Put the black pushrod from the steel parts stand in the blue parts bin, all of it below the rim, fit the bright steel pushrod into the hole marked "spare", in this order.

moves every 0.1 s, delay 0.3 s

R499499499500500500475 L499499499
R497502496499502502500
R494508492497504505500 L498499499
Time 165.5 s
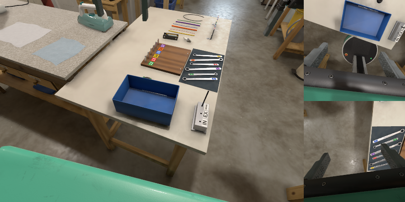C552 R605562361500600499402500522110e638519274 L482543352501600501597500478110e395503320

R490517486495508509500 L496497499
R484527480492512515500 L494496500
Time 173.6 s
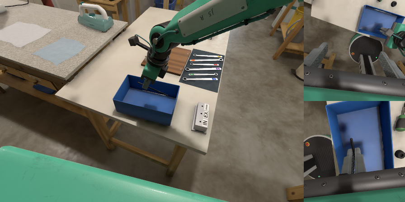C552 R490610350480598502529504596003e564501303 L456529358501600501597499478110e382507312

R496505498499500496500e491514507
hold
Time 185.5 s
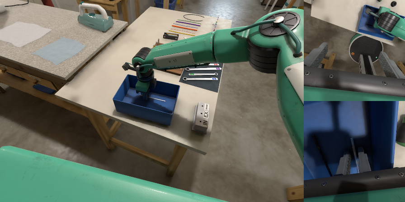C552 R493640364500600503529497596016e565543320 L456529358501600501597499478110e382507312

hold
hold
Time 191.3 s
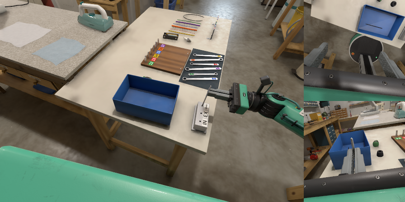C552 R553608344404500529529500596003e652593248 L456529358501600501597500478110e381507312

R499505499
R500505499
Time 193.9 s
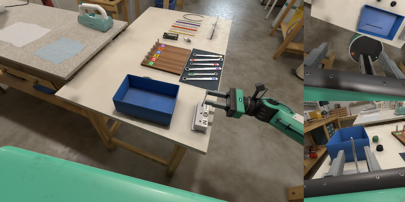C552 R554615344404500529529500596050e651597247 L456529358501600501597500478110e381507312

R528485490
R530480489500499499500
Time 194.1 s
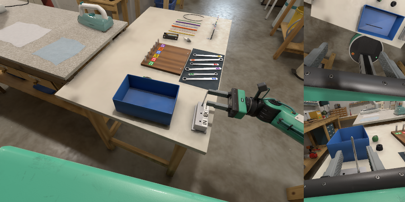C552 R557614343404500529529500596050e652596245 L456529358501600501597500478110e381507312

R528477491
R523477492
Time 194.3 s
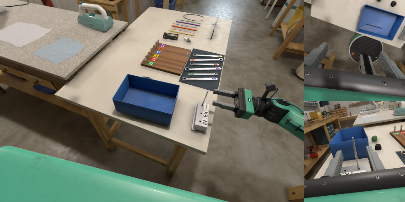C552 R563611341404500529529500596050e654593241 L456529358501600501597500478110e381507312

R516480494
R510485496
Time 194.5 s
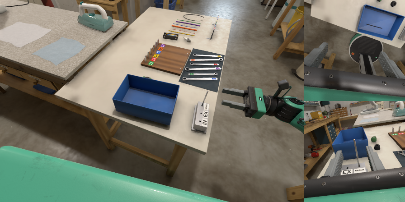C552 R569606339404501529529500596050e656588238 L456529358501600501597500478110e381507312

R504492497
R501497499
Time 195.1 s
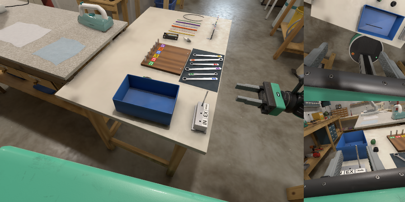C552 R575600338404501528528500596050e658584235 L456529358501600501597500478110e381507312

hold
hold
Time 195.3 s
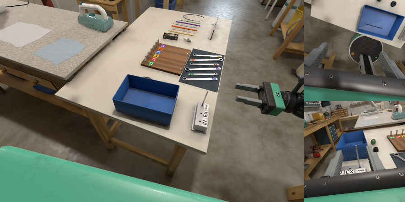C552 R575600338404501528528500596050e658584235 L456529358501600501597500478110e381507312

hold
hold
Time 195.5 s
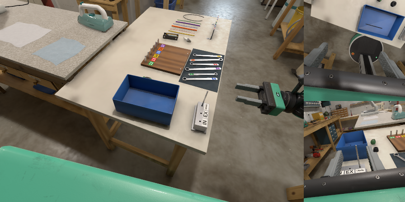C552 R575600338404501528528500596050e658584235 L456529358501600501597500478110e381507312

hold
hold
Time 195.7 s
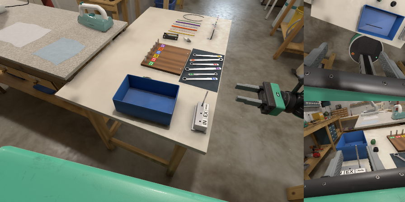C552 R575600338404501528528500596050e658584235 L456529358501600501597500478110e381507312

hold
hold
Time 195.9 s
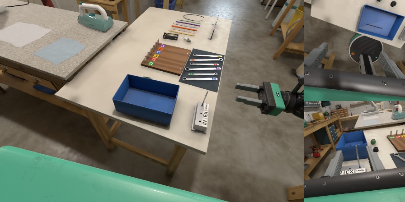C552 R575600338404501528528500596050e658584235 L456529358501600501597500478110e381507312

done
